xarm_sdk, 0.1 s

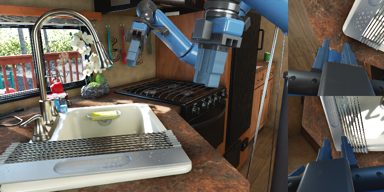R 519 -435 264, 63 20 -75, -57 -54 -62, 23. L 626 -119 248, 14 -11 -98, -42 -90 4, 28. Camera 1082 91 339, -74 -62 -25, -64 77 -2
right.set_servo_cartesian([518.9, -434.7, 263.7, -140.6, -12.9, -57.4])
right.set_gripper_position(206)
left.set_servo_cartesian([625.9, -118.7, 247.5, 177.7, -9.9, -24.7])
left.set_gripper_position(257)

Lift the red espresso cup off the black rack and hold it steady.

right.set_servo_cartesian([487.8, -460.4, 276.7, -135.5, -10.6, -65.5])
left.set_servo_cartesian([623.9, -129.6, 251.1, 177.8, -12.0, -28.2])
